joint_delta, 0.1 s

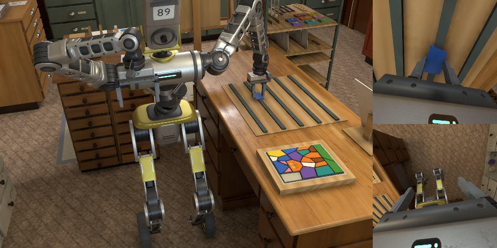R joints 136 39 -97 111 -48 98 -107, 318 -126 352, 0 0 -100, 0 -100 0, 110. L joints 36 143 -139 111 -3 18 -125, -162 504 29, 0 0 -100, -1 -100 0, 42. Torso joints 345. Base. Camera 1397 -177 931, -83 16 -54, 22 98 -5

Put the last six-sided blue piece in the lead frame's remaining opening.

L493505504503500505500496 B500500500
